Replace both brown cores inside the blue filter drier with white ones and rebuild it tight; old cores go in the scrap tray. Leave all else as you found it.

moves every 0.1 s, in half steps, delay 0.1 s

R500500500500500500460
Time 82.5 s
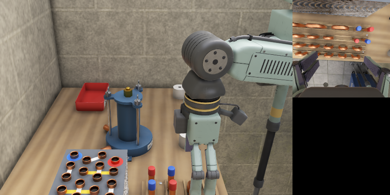C527 R524602369500600500495500600120e608559396

R497496510500508500460
R491490529500520500460
R482482553500536500460
R473474575500552500460e486488504
R468468593500566500460e479484506
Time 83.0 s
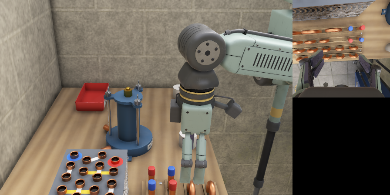C527 R522599376500600500512500599093e608559396

R463462608500574500460e469486505
R461460614500578500460e459490505
R460460615501580498461e452488507
R461460617501582498500e445488509
R461460617501580498500e440490512
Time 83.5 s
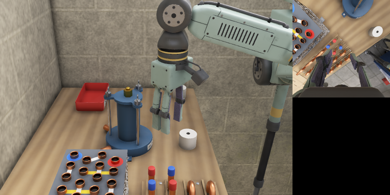C527 R512589404500600500572500569048e600555398

R465464606502574501500e439492514
R468468593502564501500e443494515
R476474571501550498500e451494514
R482482553501536498500e464496511
R490490531500522500500
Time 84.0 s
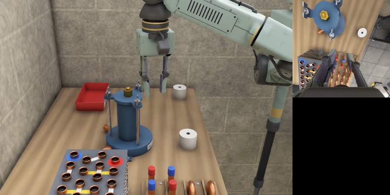C527 R504581428501600500598500519031e585553401

R495496512502510501500
hold
hold
R500500500
B502503495
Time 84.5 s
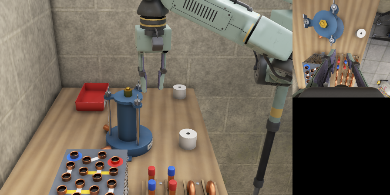C527 R503580430500600500599500512031e582553402

B506511482
B511521468
B514526459
B513526460
B509518472
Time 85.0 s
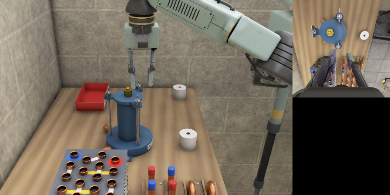C527 R495580436500600500600500503031e573553401

hold
hold
hold
hold
hold
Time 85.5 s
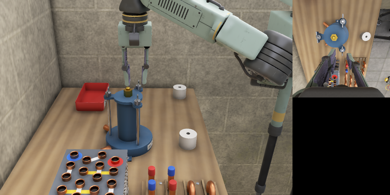C527 R492580439500600500600500500031e567553401

hold
hold
R501520498500504500500
R503540497500506500500
R503554497
R501554498500502500489e509524487
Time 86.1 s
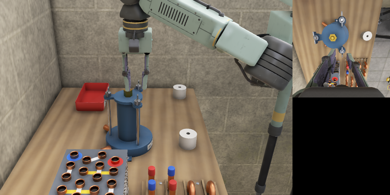C527 R493585439500600500600500497031e567555400

R503552500
R501546498500492500500
R500528500500454500500e508498496
R497516500500412500500e515474504
R496514502500388500500e516464509
